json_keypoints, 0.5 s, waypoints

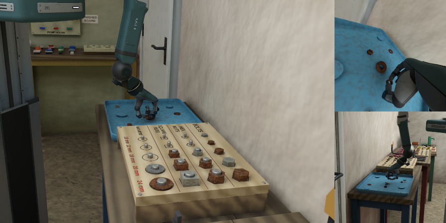R 311 331 24, 0 0 -100, 63 77 0, 5, tips 18 32 106, 18 60 108, 7 44 67. Base. Camera 817 -826 486, -32 89 -32, 93 36 5
{"arm": {"points": [311.0, 330.8, 143.6, 303.1, 321.2, 23.6, 318.8, 340.4, 23.6], "thumb": [17.7, 32.4, 106.0], "index": [18.3, 60.4, 108.2], "middle": [6.8, 43.8, 67.4]}, "base": [0.0, 0.0, 0.000]}

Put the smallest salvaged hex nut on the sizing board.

{"arm": {"points": [311.1, 331.2, 154.9, 304.5, 323.1, 34.9, 317.6, 339.1, 34.9], "thumb": [17.5, 33.5, 104.8], "index": [18.3, 56.2, 106.7], "middle": [6.8, 43.8, 65.3]}, "base": [0.2, 0.0, 0.000]}
